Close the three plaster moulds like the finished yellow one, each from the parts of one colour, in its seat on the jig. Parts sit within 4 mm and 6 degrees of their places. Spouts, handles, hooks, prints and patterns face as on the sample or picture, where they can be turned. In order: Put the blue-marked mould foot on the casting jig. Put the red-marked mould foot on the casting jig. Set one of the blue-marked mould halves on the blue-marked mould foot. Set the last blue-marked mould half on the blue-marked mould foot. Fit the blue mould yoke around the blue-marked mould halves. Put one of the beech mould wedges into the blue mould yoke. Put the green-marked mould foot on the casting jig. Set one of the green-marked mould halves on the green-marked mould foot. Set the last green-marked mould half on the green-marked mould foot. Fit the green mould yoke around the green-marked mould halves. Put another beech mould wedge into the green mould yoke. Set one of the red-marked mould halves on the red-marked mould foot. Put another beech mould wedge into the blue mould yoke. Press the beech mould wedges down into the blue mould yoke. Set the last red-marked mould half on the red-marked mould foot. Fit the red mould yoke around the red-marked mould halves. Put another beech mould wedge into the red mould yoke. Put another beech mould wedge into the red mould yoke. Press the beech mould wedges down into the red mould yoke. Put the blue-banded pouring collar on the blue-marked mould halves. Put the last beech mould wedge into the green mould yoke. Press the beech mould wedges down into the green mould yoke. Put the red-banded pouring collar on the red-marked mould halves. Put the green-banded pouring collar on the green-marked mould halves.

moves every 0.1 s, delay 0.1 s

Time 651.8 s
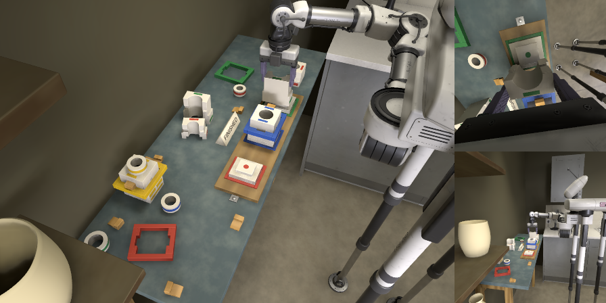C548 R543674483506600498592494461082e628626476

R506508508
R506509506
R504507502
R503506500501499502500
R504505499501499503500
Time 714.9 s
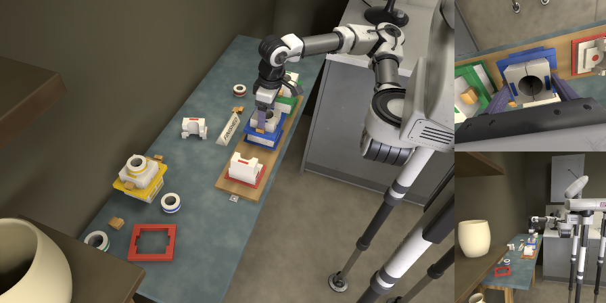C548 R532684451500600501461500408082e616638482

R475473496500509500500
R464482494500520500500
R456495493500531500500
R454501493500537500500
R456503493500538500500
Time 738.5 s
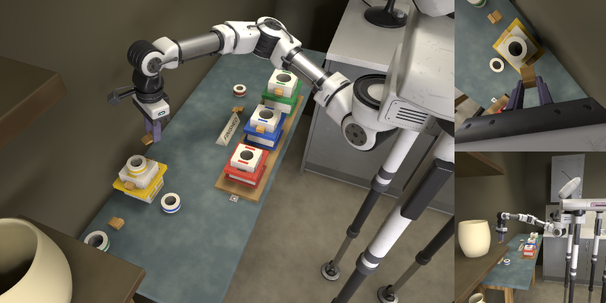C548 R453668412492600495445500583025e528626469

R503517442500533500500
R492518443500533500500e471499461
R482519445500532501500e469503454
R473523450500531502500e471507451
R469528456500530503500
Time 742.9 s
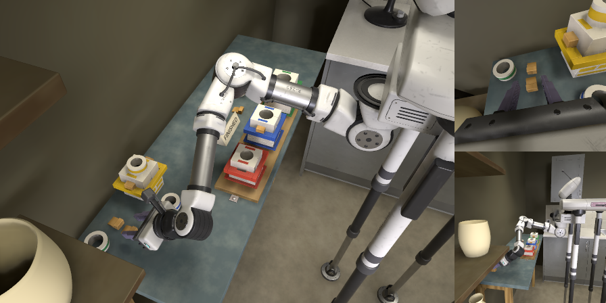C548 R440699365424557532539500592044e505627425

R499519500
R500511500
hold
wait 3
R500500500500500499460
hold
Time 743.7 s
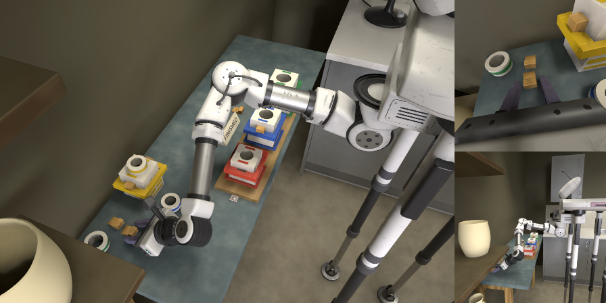C548 R439706365424557532539500592040e503632424

hold
hold
hold
hold
hold
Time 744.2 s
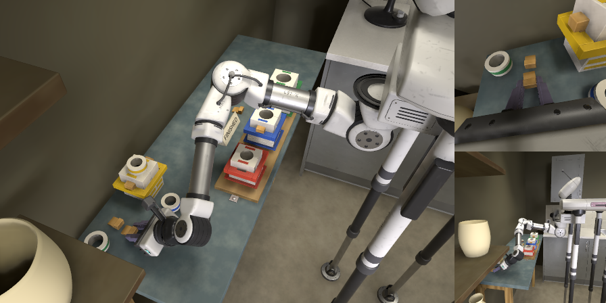C548 R439706365425558532539499592025e503632424

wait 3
R500489500
R501476500
R502461501503499498500
R504451504506498494500e510474509
R510450511512494485500e510483518
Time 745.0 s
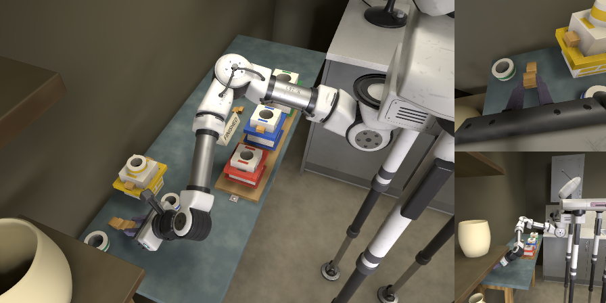C548 R439696365425558532538497593025e505626426

R516456519518489477500e510487521
R523468527520487473500e513482520
R529481532520486472500
R534493535519484471500
R536501536517483470500
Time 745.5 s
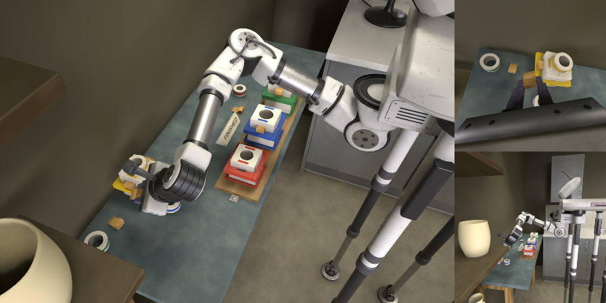C548 R450676376445574540510459590025e512616436

R540504533515483469500
R544505528514483468500
R547505523513482468500
R548505519511482468500
R549505517508482467500
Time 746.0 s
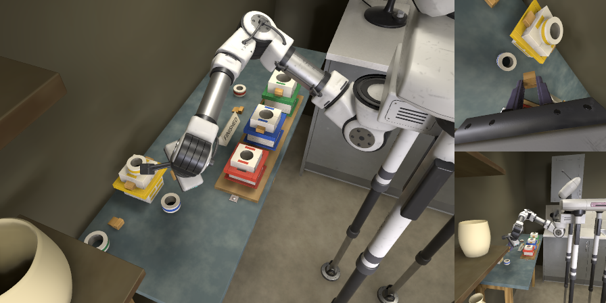C548 R472677392477584549453446570025e518611446

R551504515507482467500
R555504512505483469500e504501508
R557504510503486472500
R549503508502491481500
R535503505501496491500
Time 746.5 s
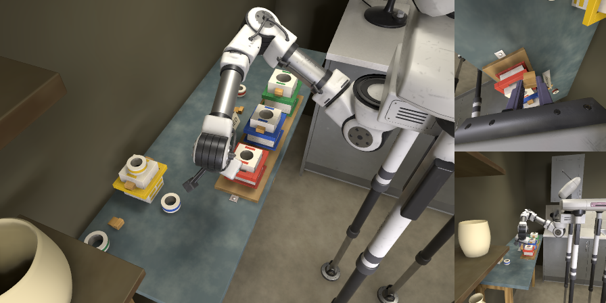C548 R501679399508582556412480542025e521612451

R519502502
R507501501
R501501500500501499500
hold
R500501501
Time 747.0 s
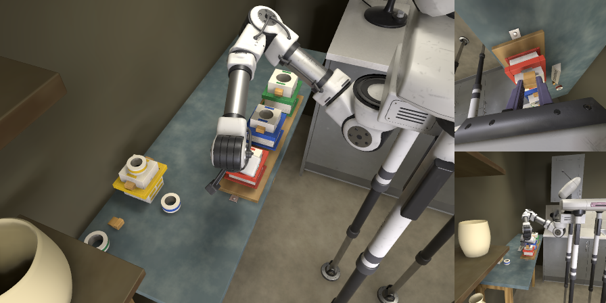C548 R510679401513581557409487539025e522612453

R501503502
R503506504
R504507503
R503506501500499499500
R502504500498499495500
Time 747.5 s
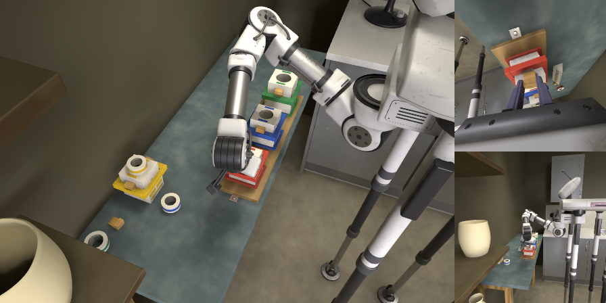C548 R511681402513581557409487539025e522613454

R500503500496500492500
R498505501497500492500
R497507502498500494500
R498509502
R499511502
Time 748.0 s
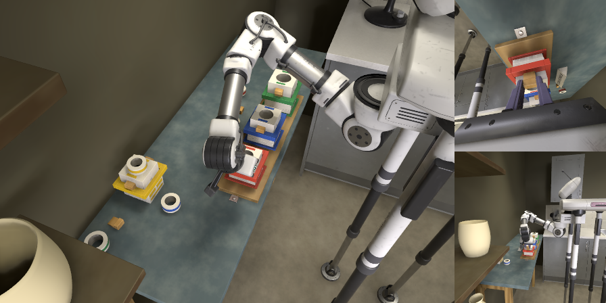C548 R511683402522581554408499539025e521617456

R500509501499500500500
R500507501
hold
hold
R500506501499500501515
hold
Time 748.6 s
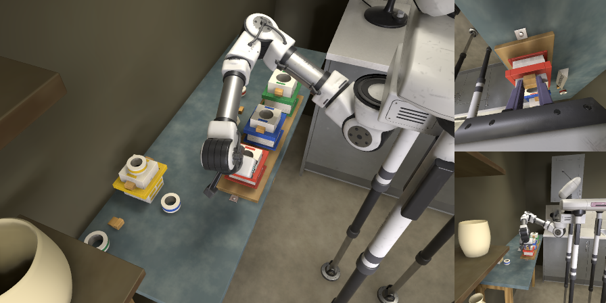C548 R511685403523581554408500539025e521618456

R500505501499500500500
hold
hold
hold
hold
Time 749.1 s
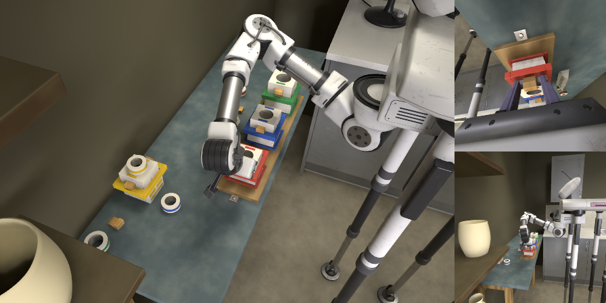C548 R511686403523581554408500539040e521619456

R496491497
R489482492500499500500
R471486485498493501500
R452495480496485502500e486502480
R442501478495474503500e488495476
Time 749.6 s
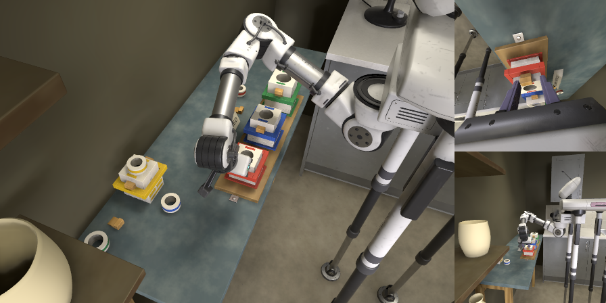C548 R505681399520582553406500535040e519618453

R439504477495465505500e491494479
R438505477497461506500e491500483
R438506478500460507500
R438506478504460507500e490510486
R438505477508461508500e490509484
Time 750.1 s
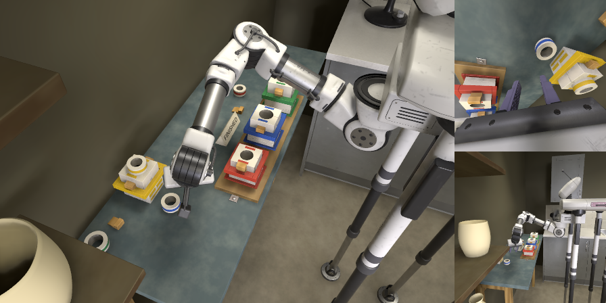C548 R476682388487586550402495482040e514617442

R439506477512463508500e490506480
R440508477514464509500
R441515477515469509500
R445521479514476508500
R461525485509485505500
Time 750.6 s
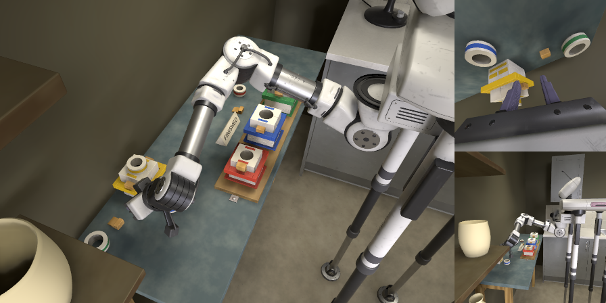C548 R443686376444572541436494423040e508622431

R479526492
R492517497
hold
hold
hold
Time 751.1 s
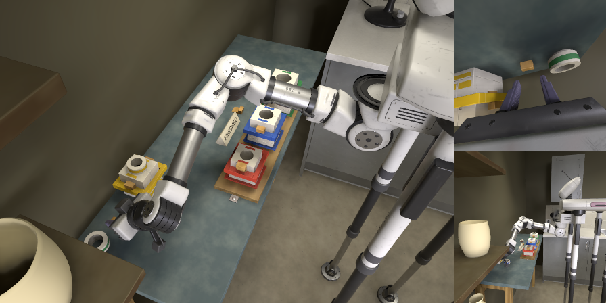C548 R429697371433564538450500413040e504628425

R498509501500498500500
R497518503500496500500
R498522503
R499519501
R500511499
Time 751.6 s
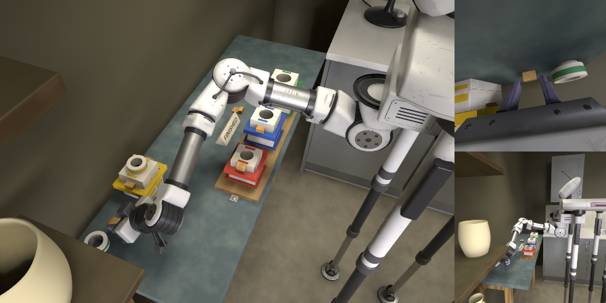C548 R428704371432564536454500411040e504631426

hold
hold
hold
R500500500500500500460
hold
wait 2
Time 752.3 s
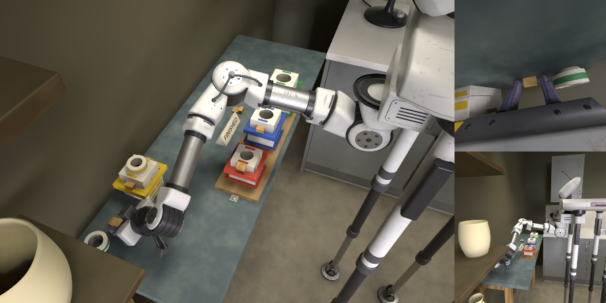C548 R428706371432564536454500411035e503633425

hold
hold
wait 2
R500488500
R500474501
R502459502498500499500
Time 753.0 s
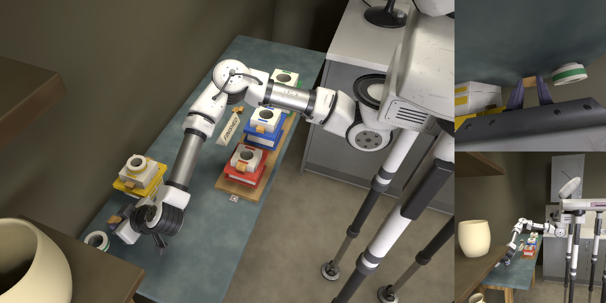C548 R428704371432564536454500411025e504632426

R506450504495502499500
R516447509488505499500e514485533
R526450515480508498500e518494547
R536459523473511497500e526496557
R544467526469514495500e532500561
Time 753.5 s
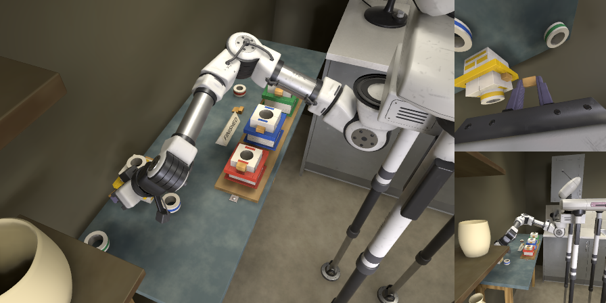C548 R437676376436573525446481418025e511622440

R549476528468516493500e536509562
R551483530467517491500
R553487531468518490500
R554488531469518488500e551520552
R554488530470519486500
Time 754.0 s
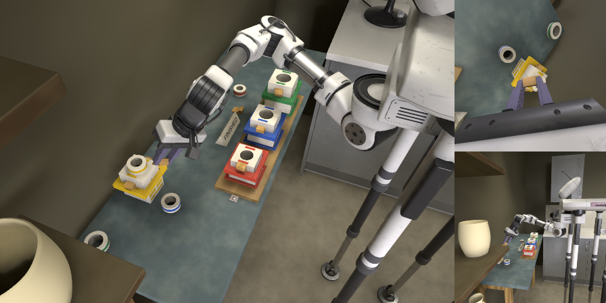C548 R464665392451587494422453459025e531628472

R554488530470519484500
R554488531471518482500
R554488531472518481500
R554489531473518479500
R555492531475517478500
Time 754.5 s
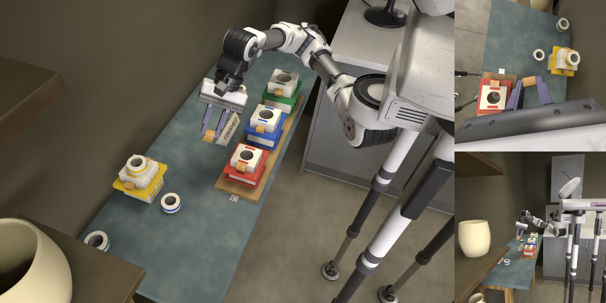C548 R493658409470587460405472512025e561644493

R554501531478515479500
R551512530482512482500
R539531524487508487500
R526546516492505491500
R513545508
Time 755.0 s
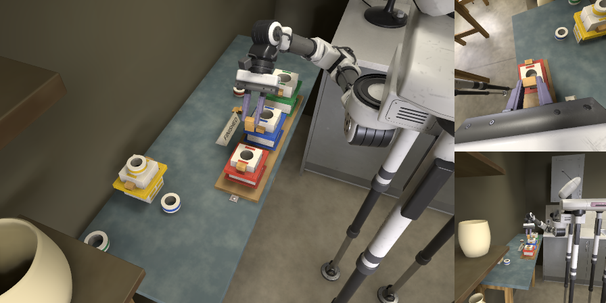C548 R519666424483577438407510537025e594666497

R504534503
R501519500
hold
hold
hold
R498505498
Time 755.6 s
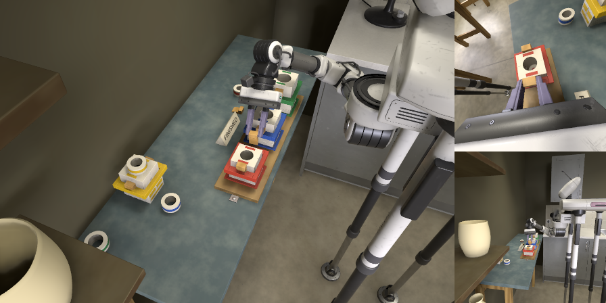C548 R521678425485576437408513538025e602678494

R497510496
R496510497
R497506499500501501500
R498504500502501505500
R500504499504500508500
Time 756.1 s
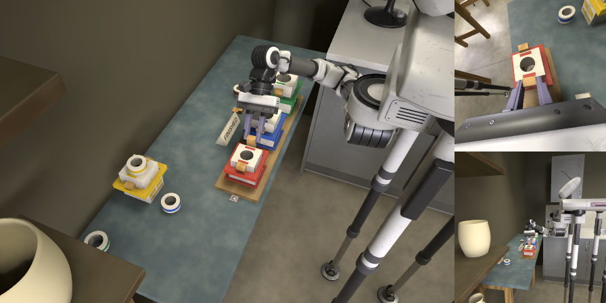C548 R519682424484576437408512538025e601680493

R502505498504500508500
R502506498502500506500
R501507499
R500508499
R500509499
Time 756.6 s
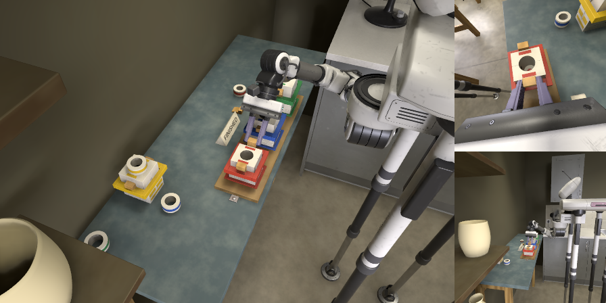C548 R520684424474576440408499539025e606685491

hold
hold
hold
R499507498501500498515
hold
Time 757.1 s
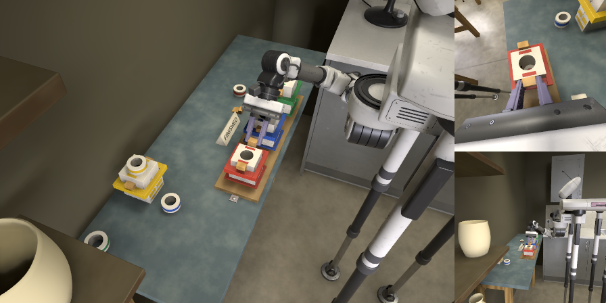C548 R520684424474576440408499539025e607686490

hold
hold
hold
hold
hold
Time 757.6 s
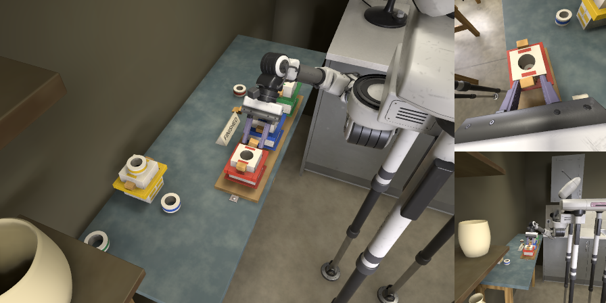C548 R520686423475576440408500539040e606686490

hold
hold
R500490502501500500536
R501479503502498500500
R502473503507491504500
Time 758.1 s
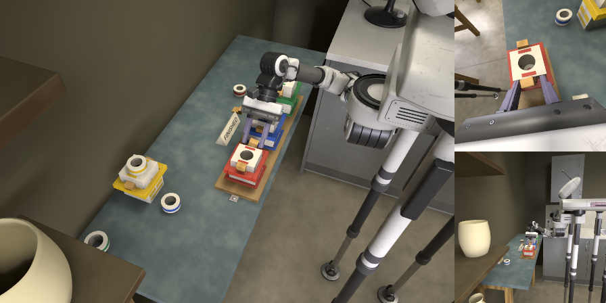C548 R520684424475577441408500539040e606684491

R501474503513483508500
R500480501517477510500
R500486499520473510500
R498490495520470509500
R497493492519469508500
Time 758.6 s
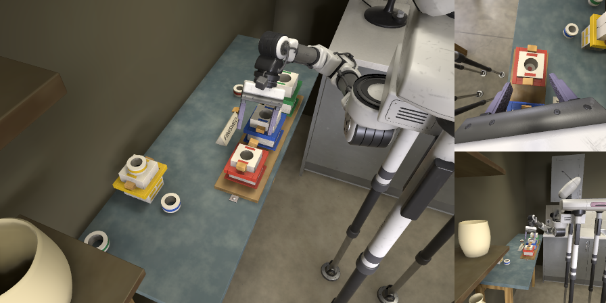C548 R520672425481587455402481504076e593669497

R496497490519469507500e465467502
R496500490518468505500e469458499
R496502489517467503500e470457496
R496504489516467501500e469458492
R496505489516467499500e471457491
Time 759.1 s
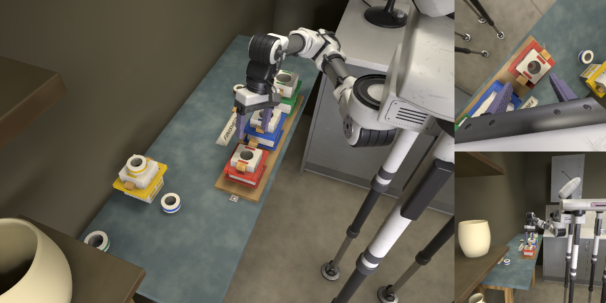C548 R518670419492597479422480440076e574649497

R496507490514468498500e472462488
R496512491510476498500e475479489
R496515492506486498500
R498511495503494499500
R500504498501498500500
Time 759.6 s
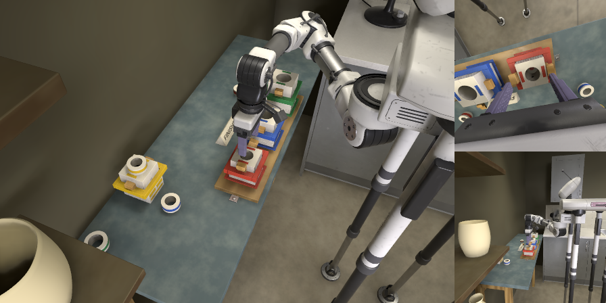C548 R516675414500600499459499409076e560634492

hold
hold
R509498496499500499500
R519500491498499497500
R530516486497498492500
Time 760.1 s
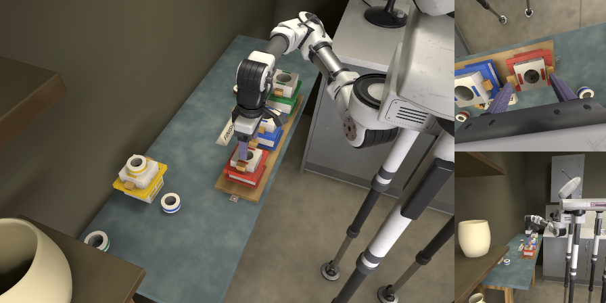C548 R517676413501600500462500407076e559634491

R534532484495497488500
R525537489496497491500
R512532495498499496500
R504519498
hold
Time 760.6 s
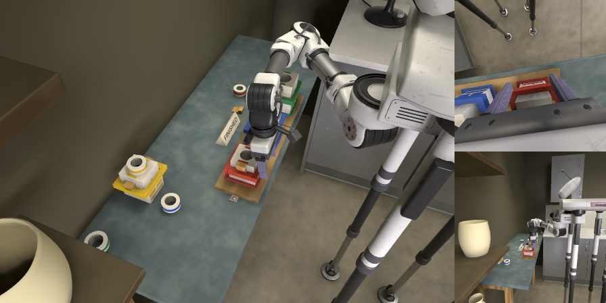C548 R530691407514599495466500406076e558643492

hold
hold
R498500501
R496500502
R495500502
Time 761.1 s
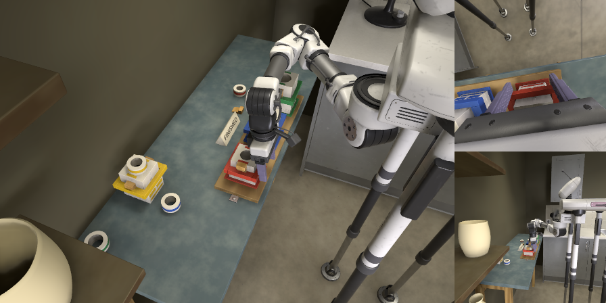C548 R530692407514599494465500406076e558644492

R496500502
hold
R498500501
hold
R499500500
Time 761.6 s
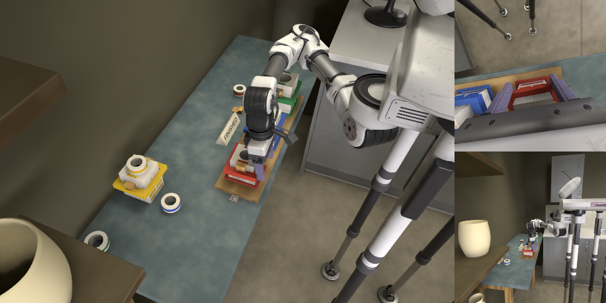C548 R529692408515599494465500406076e558644492

R502500499
R503500498
R503500499
hold
hold
hold
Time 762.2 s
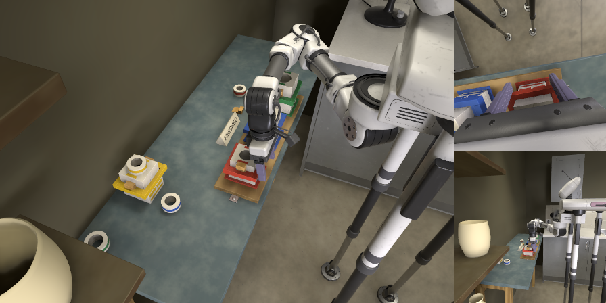C548 R530692407514599495465500406076e558644492

R499488500
R496474501501500501500
R482464507503501506500
R468462513504502510500
R467475514504502509500
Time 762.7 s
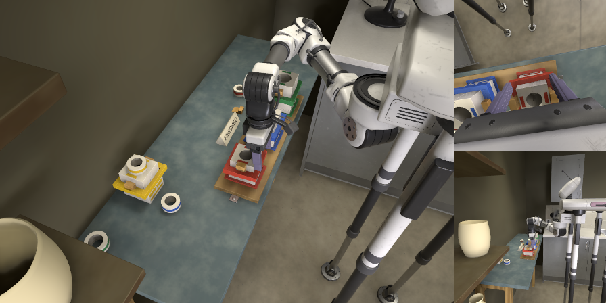C548 R524680409508600497464500407076e558638492

R474492511503501507500
R486501507
R495501502
hold
R500500500
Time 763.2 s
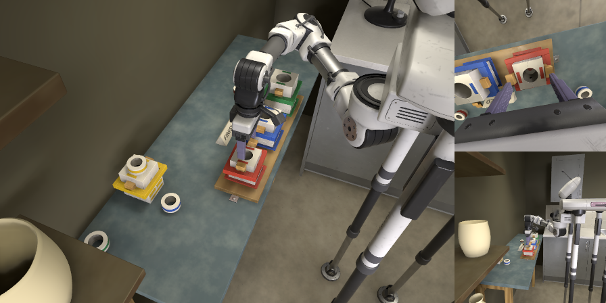C548 R515676413500600500463500407076e558635491

R500501500
R499504501500499500500
R499508501500497500500
R499509501
R499508500500498500500
R498507500499498500500
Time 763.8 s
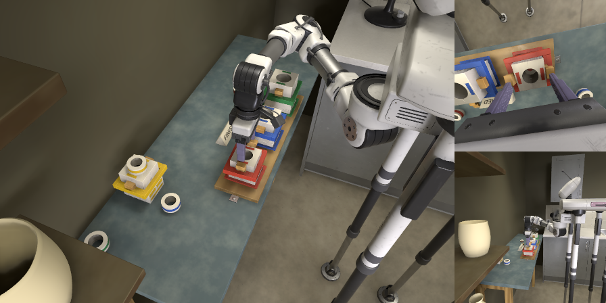C548 R515679414500600500466500406076e557637491

R499506499498498501500
R499506499
R499508499498498501500
R499508499
R500507499498499500500
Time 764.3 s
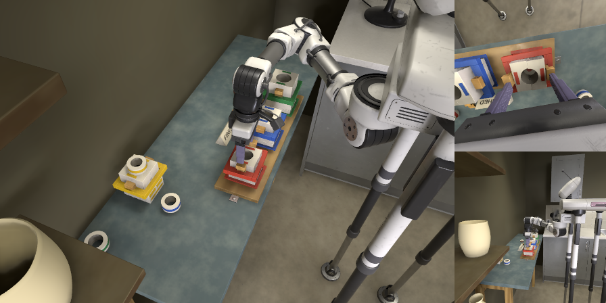C548 R514681414499600499469499405076e558639492

R500506499498499500500
R499505499
R499505499
hold
hold
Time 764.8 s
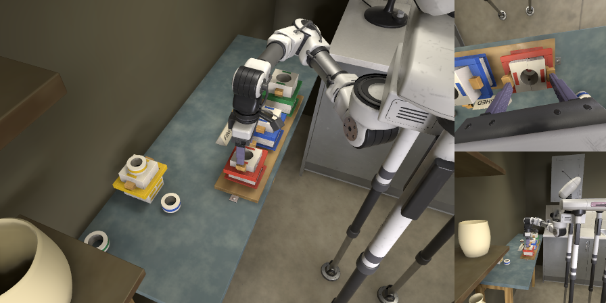C548 R514682414499600499470499405076e557640492

R500507499
R500510499
R500512499499500500500
R500512500
R500515501
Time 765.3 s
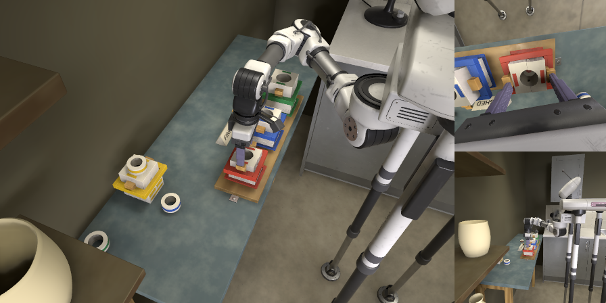C548 R514683413499600499470499404076e557640492

R500517501500500500500
R500518501501500499500
R500518501
R500520501501500499500
R500522501
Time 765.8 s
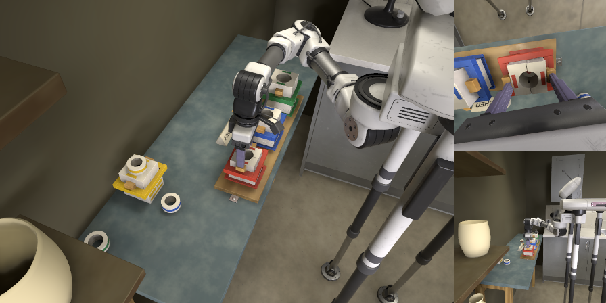C548 R514684413499600499470499405076e557641492

R500522501500500499500
hold
hold
R500506501
R499496500
R490484496
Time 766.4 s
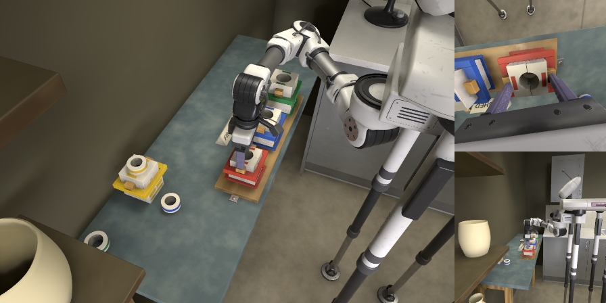C548 R514686413499600500470500405076e557641492

R479476489500501500500
R465488481500502500500
R455504476500502500500
R451514474500503500500
R452517474500503501500
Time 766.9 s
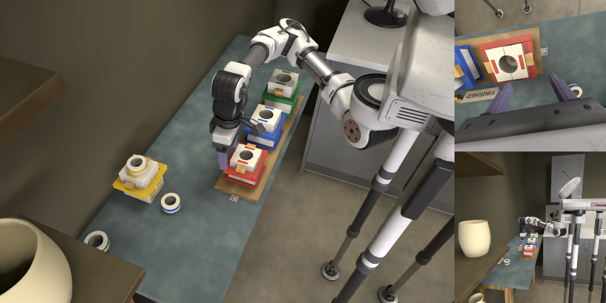C548 R500681406501600500468500405076e543636484

R453519474500503501500
R452521474500503501500
R453521475500503501500
R456520476500503501500
R464516481
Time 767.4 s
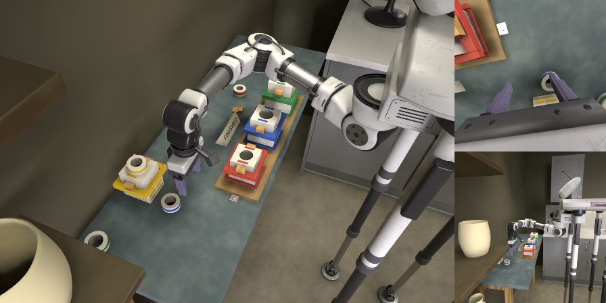C548 R474690392500600500463500407076e523639467

R474511487
R487506493
hold
hold
hold
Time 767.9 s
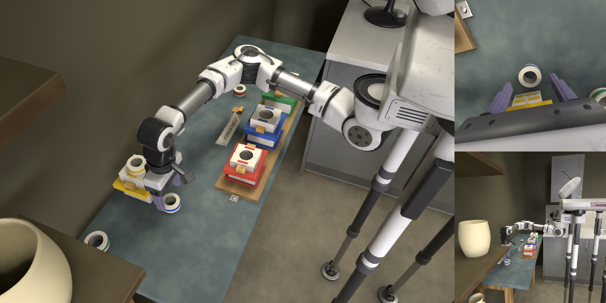C548 R463696386500600500461500408076e516641458

R499510501500500500492
R499520501
R499524500
R500520500
R500512500
